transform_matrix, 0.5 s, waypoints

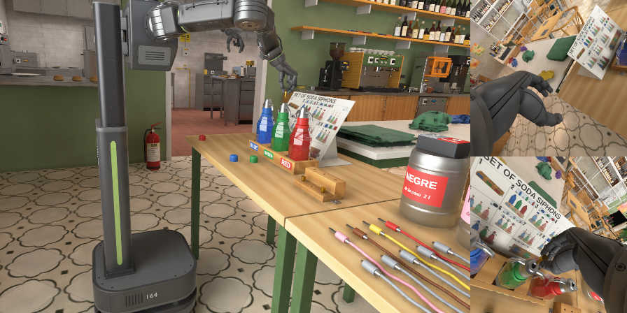R 546 -238 1038, 0 -1 -100, 98 -18 0, 6, tips 13 30 105, 21 49 106, 6 47 105, -9 36 47, -18 35 43. L 544 301 1204, 0 -1 -100, -90 44 0, 44, tips 13 -11 104, 20 -68 106, 6 -67 105, -9 -34 56, -18 -33 50. Base. Camera -159 -1330 1123, 40 88 -28, 92 -40 5
right matrix: 0.181 0.984 -0.003 0.546 0.984 -0.181 -0.008 -0.238 -0.008 -0.002 -1.000 1.038; gripper: 0.006; thumb: 0.013 0.030 0.105; index: 0.021 0.049 0.106; middle: 0.006 0.047 0.105; ring: -0.009 0.036 0.047; little: -0.018 0.035 0.043
left matrix: -0.442 -0.897 0.000 0.544 -0.897 0.442 -0.007 0.301 0.006 -0.003 -1.000 1.204; gripper: 0.044; thumb: 0.013 -0.011 0.104; index: 0.020 -0.068 0.106; middle: 0.006 -0.067 0.105; ring: -0.009 -0.034 0.056; little: -0.018 -0.033 0.050
base: 0.000 0.000 0.000

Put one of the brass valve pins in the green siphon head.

right matrix: 0.180 0.984 0.000 0.546 0.984 -0.180 -0.004 -0.239 -0.004 0.001 -1.000 1.032; gripper: 0.000; thumb: 0.015 0.045 0.100; index: 0.018 0.038 0.102; middle: 0.005 0.041 0.102; ring: -0.008 0.035 0.048
left matrix: -0.440 -0.898 -0.005 0.542 -0.898 0.440 -0.014 0.299 0.015 -0.002 -1.000 1.205; thumb: 0.013 -0.010 0.104; middle: 0.005 -0.068 0.105; ring: -0.009 -0.034 0.055; little: -0.018 -0.033 0.049
